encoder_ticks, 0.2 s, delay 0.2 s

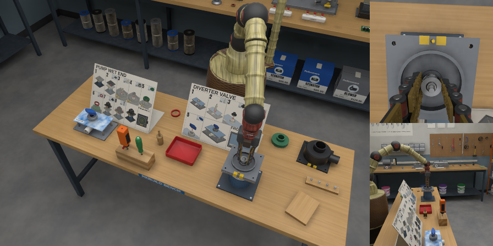R joints 2 29 24 73 0 54 16, 704 -27 183, 0 0 -100, -31 -95 0, 30. Torso joints 248. Base. Camera 1516 -243 1259, -69 -4 -72, -4 100 -2
2074,2378,2322,2880,2046,2659,2231,30,248,0,0,2048

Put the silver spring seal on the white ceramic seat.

2075,2377,2323,2882,2046,2657,2230,41,248,0,0,2048
